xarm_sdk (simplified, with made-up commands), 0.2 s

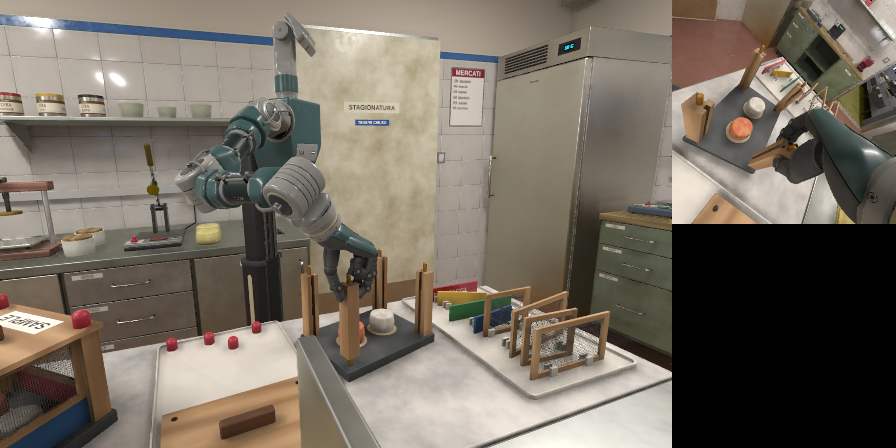R 473 -479 165, 0 1 -100, 50 87 1, 20, tips 14 30 124, 23 64 125, 6 65 125, -10 43 56, -22 42 51. Base. Camera 717 -1018 406, -43 88 -19, 90 44 -2
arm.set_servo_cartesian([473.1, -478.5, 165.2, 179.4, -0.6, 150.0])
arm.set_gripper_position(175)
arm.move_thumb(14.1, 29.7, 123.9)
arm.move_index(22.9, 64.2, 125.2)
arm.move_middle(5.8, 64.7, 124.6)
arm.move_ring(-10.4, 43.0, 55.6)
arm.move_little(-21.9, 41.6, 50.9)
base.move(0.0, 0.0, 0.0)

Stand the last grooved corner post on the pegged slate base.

arm.set_servo_cartesian([471.8, -478.9, 156.3, 179.4, -0.6, 150.0])
arm.set_gripper_position(45)
arm.move_thumb(17.9, 63.5, 109.0)
arm.move_index(20.8, 46.2, 118.6)
arm.move_middle(5.3, 48.8, 117.3)
arm.move_ring(-10.6, 43.4, 55.4)
arm.move_little(-21.5, 41.6, 50.9)
base.move(0.1, 0.0, 0.0)
